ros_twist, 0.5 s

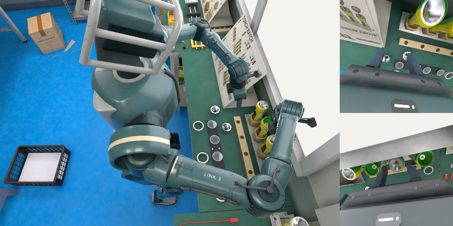R 537 -93 199, 17 1 -99, 1 -100 -1, 51. L 434 125 161, 17 1 -98, 0 -100 -1, 60. Base. Camera 147 -432 1007, -3 52 -86, 100 -5 -7

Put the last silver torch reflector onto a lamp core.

right_twist: {linear: {x: 0.000, y: 0.000, z: 0.000}, angular: {x: 0.00, y: 0.00, z: 0.00}}
right_gripper: {position: 0.051}
left_twist: {linear: {x: -0.135, y: 0.060, z: -0.173}, angular: {x: 0.00, y: -0.01, z: 0.00}}
left_gripper: {position: 0.060}
cmd_vel: {linear: {x: 0.000, y: 0.000}, angular: {z: 0.000}}
